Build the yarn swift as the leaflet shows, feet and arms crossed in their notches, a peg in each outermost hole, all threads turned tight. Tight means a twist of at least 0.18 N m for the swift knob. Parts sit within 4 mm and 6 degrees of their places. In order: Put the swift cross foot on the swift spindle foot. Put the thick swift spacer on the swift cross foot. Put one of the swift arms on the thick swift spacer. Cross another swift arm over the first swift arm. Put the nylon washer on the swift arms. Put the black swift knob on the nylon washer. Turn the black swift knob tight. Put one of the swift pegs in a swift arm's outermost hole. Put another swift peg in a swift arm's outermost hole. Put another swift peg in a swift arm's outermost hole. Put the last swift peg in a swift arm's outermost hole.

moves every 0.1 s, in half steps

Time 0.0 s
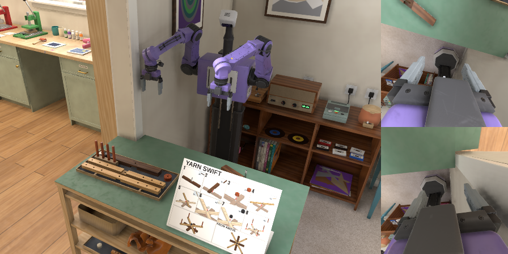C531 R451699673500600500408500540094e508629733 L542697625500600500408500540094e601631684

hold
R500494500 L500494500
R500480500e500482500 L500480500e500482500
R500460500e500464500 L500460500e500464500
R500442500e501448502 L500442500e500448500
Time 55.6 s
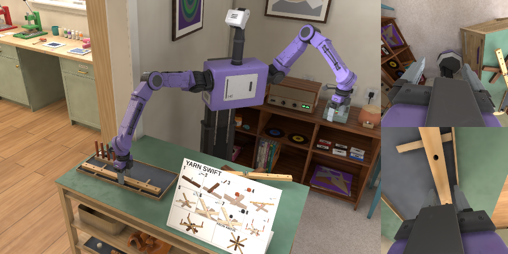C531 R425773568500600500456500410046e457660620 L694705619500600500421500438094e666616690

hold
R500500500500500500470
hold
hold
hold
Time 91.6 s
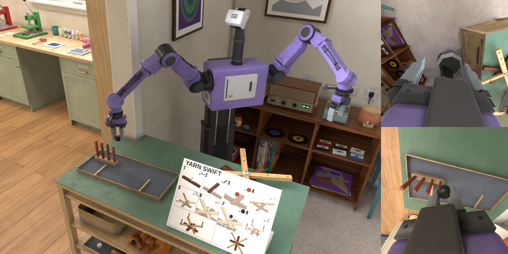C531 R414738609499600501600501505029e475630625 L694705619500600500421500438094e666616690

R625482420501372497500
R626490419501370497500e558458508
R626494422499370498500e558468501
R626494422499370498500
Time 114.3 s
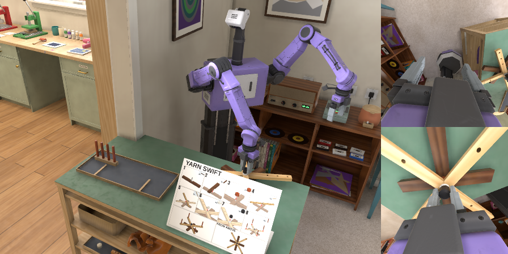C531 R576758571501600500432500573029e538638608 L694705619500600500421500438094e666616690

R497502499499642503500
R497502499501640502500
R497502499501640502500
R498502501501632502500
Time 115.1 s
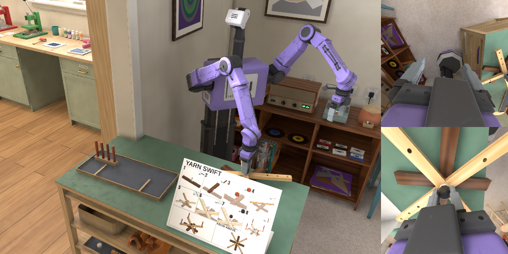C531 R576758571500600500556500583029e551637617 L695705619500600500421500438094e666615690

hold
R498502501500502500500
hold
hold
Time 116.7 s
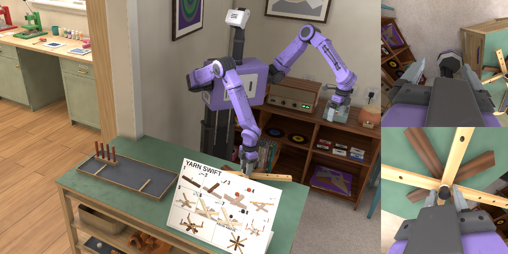C531 R576759571500600500462500592041e542637611 L694705619500600500421500438094e666615690

R500498500500358500500
R500498500500358500500
R500498500500356500500
R500500500500356500500e441524467
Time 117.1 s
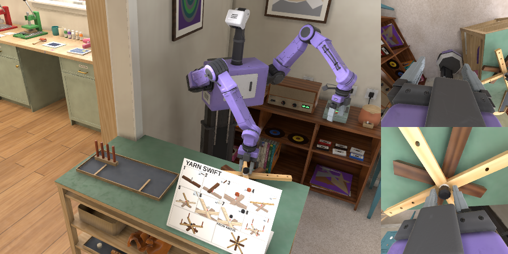C531 R576758572500600500404500527041e534639606 L694705619500600500421500438094e666616690

R500500500500356500500
R500500500500358500500
R500500500500358500500
R500500500500358500500e444536472
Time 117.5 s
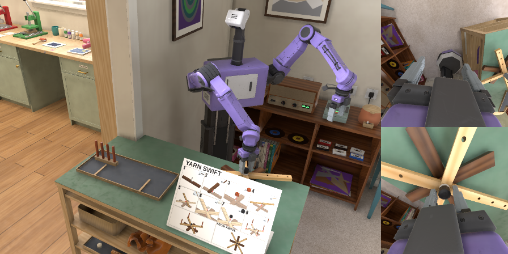C531 R576758572500600500413500450041e525644601 L694705619500600500421500438094e666616690

R500500500500358500500
R500500500500358500500
R499500498500358500500
R499500498500358500500e455542481
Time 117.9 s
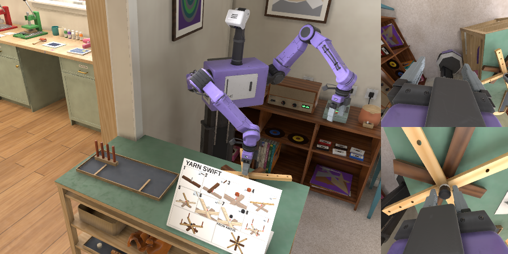C531 R576758571500600500475500403041e517650597 L694705619500600500421500438094e666616690

R500500500500358500500
R500500500500358500500
R500500500500356500500e464544488
R500500500500356500500
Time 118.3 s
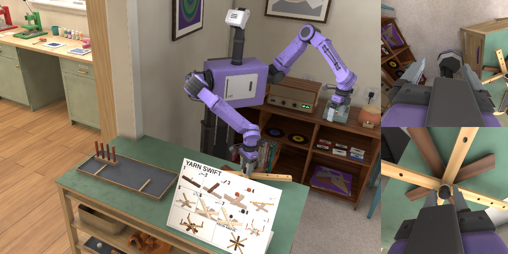C531 R576758571500600500552500415041e510656594 L694705619500600500421500438094e666615690

R500500500499356498500
R500500500499360498500
R500500500500376500500e478532495
R500500500500398500500
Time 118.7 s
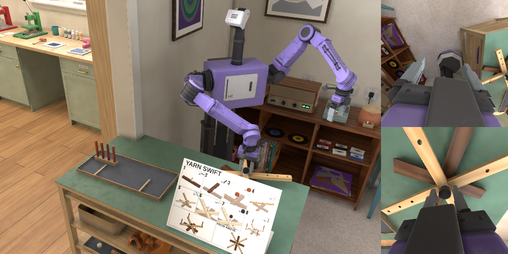C531 R576758571500600500596500474041e506662593 L694705619500600500421500438094e666616690

R500500500500434500500
hold
R500500500500488500500
hold
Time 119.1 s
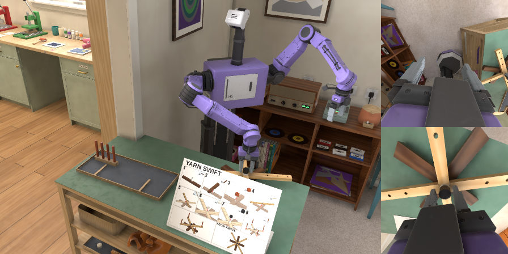C531 R576758571500600500600500495041e504664593 L694705619500600500421500438094e666616690

hold
hold
R500500500500500500476
hold
hold
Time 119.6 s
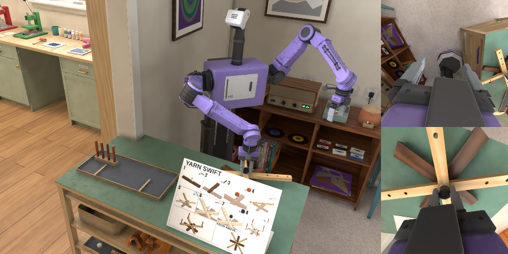C531 R576758571500600500600500495029e505665593 L694705619500600500421500438094e666616690

hold
R500500500500514500500
R500500500500540500500
R500500500500574500500e507482503
R500500500500606500500
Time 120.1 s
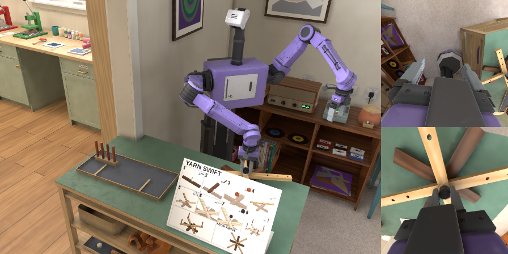C531 R576758571500600500598500478029e505663593 L694705619500600500421500438094e666616690

R500500500500628500500
R500500500500638500500e523466507
R500500500500642500500
R500500500500644500500
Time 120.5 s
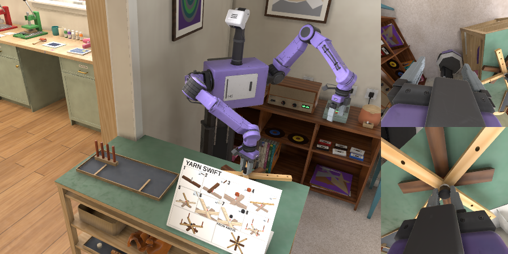C531 R576758571500600500558500419029e509658594 L694705619500600500421500438094e666616690

R500500500500644500500e534460512
R500500500500644500500
R500500500500644500500
R500500500500644500500e544462517
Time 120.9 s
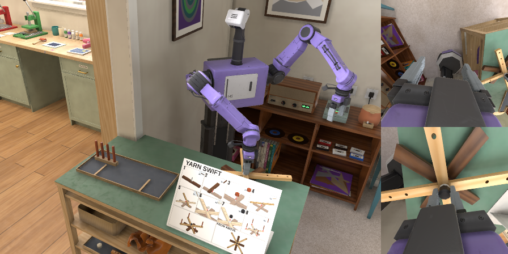C531 R576759571500600500492500400029e515651596 L694705619500600500421500438094e666616690

R500500500501628502500
R500500500501598502500
R500500500500572500500
R500500500500554500500
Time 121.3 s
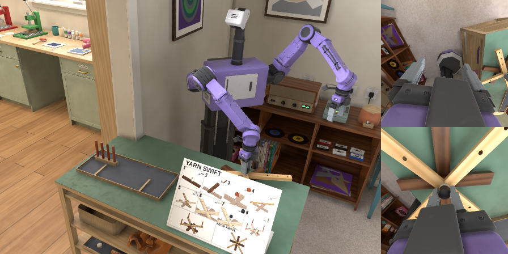C531 R576759571500600500428500430029e521646599 L694705619500600500421500438094e666616690

R500500500500550500500
R500500500500548500500
R500500500500564500500e518488510
R500500500500590500500
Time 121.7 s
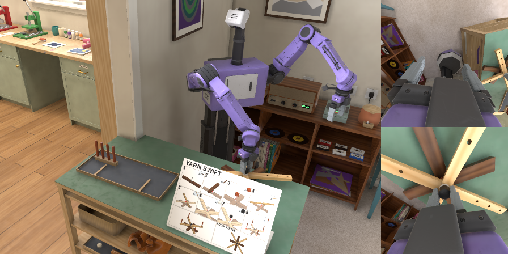C531 R576759571500600500411500454029e524644600 L694705619500600500421500438094e666616690

R500500500500618500500
R500500500500636500500
R500502500500642500500e553478528
R500502500500642500500
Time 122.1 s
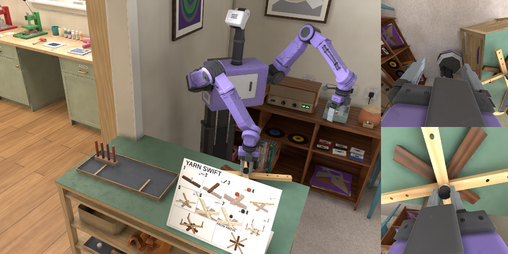C531 R576759571500600500402500521029e531640604 L694705619500600500421500438094e666616690

R499502498500642500500
R499502498500644500500
R499502498500644500500
R497502499501644502500e554492532
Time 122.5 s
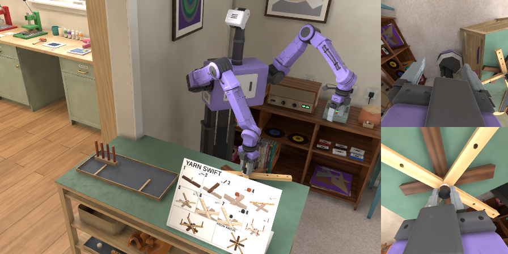C531 R576759571501600500447500585029e540638609 L694705619500600500421500438094e666616690

R497502499499642503500
R497502499499642503500
R498502501501632502500e545500530
R498502501501616502500
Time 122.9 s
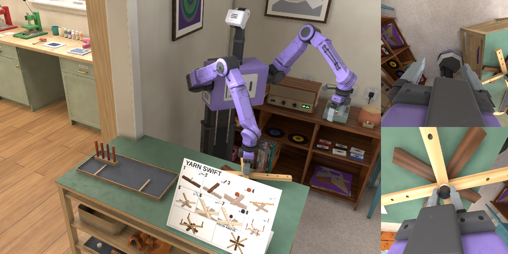C531 R576759571501600500523500597029e548637614 L695705619500600500421500438094e666615690

R498502501501586502500
R498502501501550502500
hold
hold
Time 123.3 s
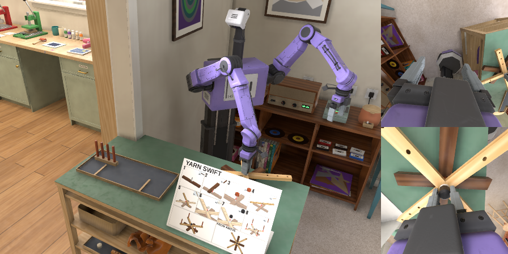C531 R576759571500600500558500582029e551637617 L695705619500600500421500438094e666616690

hold
hold
R498502501500500500512
hold
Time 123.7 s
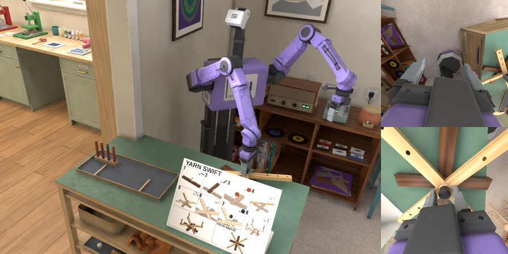C531 R576759571500600500558500581041e551638617 L694705619500600500421500438094e666616690

hold
hold
R500498500500486500500
R500498500500458500500
R500498500500424500500
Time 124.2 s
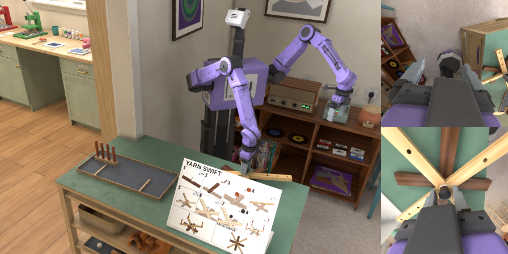C531 R576759571500600500553500585041e551637617 L695705619500600500421500438094e666616690

R500500500500390500500
R500500500500368500500e452502466
R500500500500356500500
R500500500500352500500
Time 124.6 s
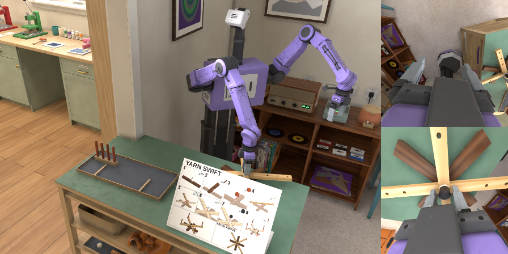C531 R576759572500600500489500599041e544637612 L694705619500600500421500438094e666616690

R499500498500352500500
R500500500500352500500e444512465
R500500500500352500500
R500498500500352500500
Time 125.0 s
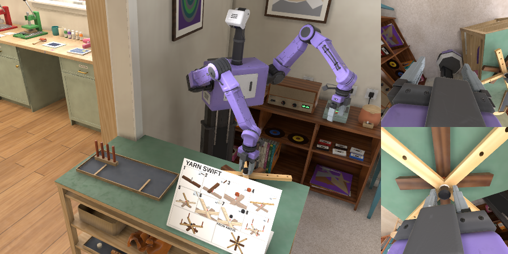C531 R576759571500600500419500559041e536639607 L695705619500600500421500438094e666615690

R500500500500352500500
R500500500499352498500e439528468
R500500500500352500500
R500500500500352500500
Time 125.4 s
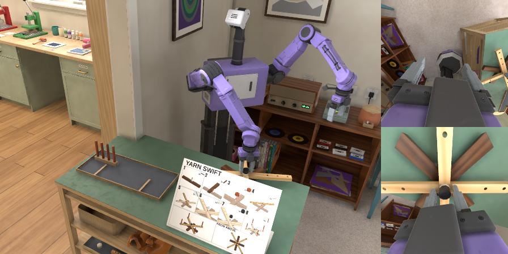C531 R576759571500600500402500480041e526643602 L695705619500600500421500438094e666616690

R500500500500352500500e444538472
R500500500500352500500
R500500500500352500500
R499500498500352500500e449542480
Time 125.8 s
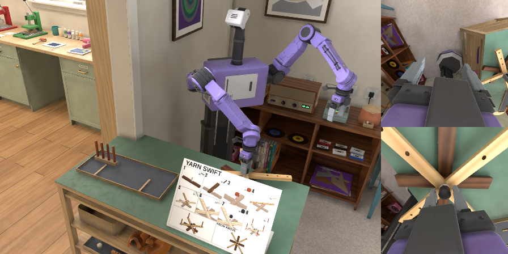C531 R576759571500600500449500414041e518649597 L694705619500600500421500438094e666616690

R500500500500352500500
R500500500500352500500
R500500500499352498500e461542487
R500500500499352498500
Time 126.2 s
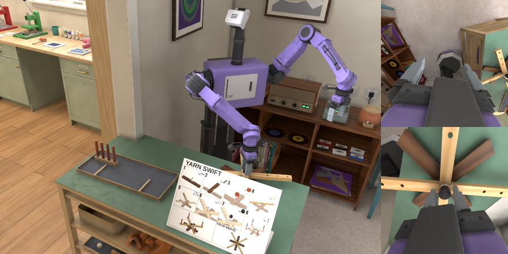C531 R576759571500600500529500404041e511655595 L694705619500600500421500438094e666616690

R500500500499352498500e465544489
R500500500500352500500
R500500500500352500500e470542493
R500500500500362500500
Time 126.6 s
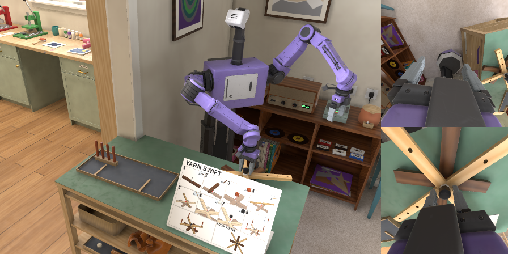C531 R576759571500600500590500456041e506662593 L694705619500600500421500438094e666616690

R500500500500380500500
R500500500500412500500
R500500500499448498500
hold
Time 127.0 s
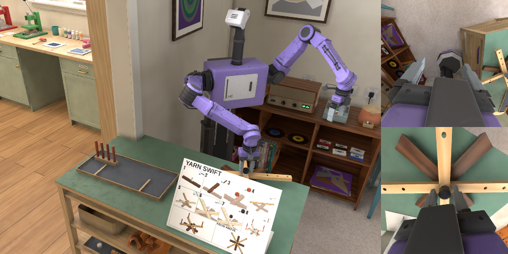C531 R576759571500600500599500511041e504666593 L694705619500600500421500438094e666616690

hold
hold
R500498500500500500500
R500498500500500500476
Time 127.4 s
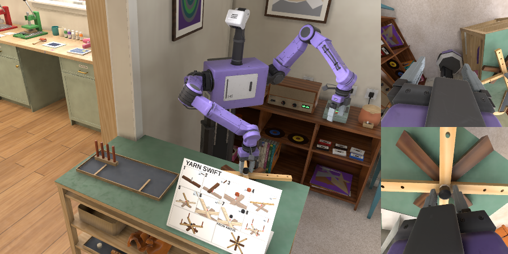C531 R576759571500600500599500514038e504666593 L694705619500600500421500438094e666616690

hold
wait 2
R500500500500504500500
R500500500500526500500e504498500
R500500500500556500500
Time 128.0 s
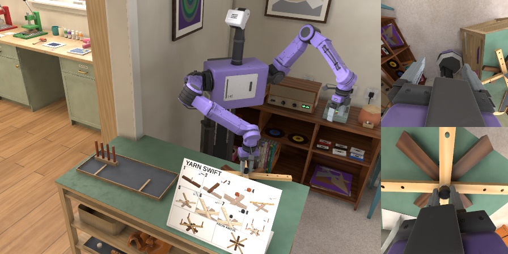C531 R576759571500600500599500512029e504666593 L694705619500600500421500438094e666616690

R500500500500592500500e511480502
R500500500500620500500
R500500500501636502500e522468505
R500500500501642502500
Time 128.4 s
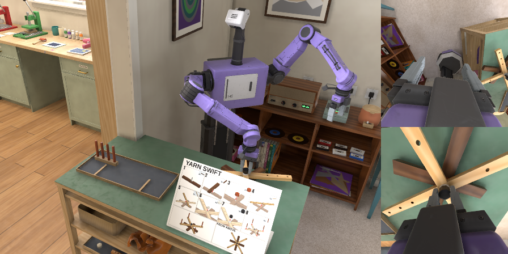C531 R576759571500600500589500455029e506662593 L694705619500600500421500438094e666616690

R500500500500644500500e526466507
R500500500500644500500
R500500500500644500500
R500500500500644500500e534462512
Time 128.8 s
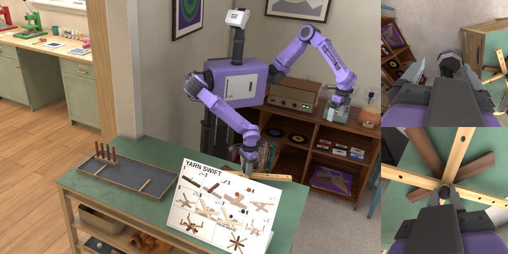C531 R576759571500600500530500405029e511656595 L694705619500600500421500438094e666616690

R500500500500644500500
R500500500500644500500
R500500500502644499500
R500500500502644499500e545464519
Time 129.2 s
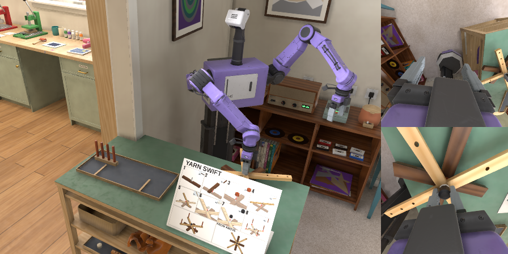C531 R576759571500600499461500408029e517649597 L694705619500600500421500438094e666616690

R500500500502644499500
R500500500501644502500
R500502500501644502500e552470526
R500502500501644502500
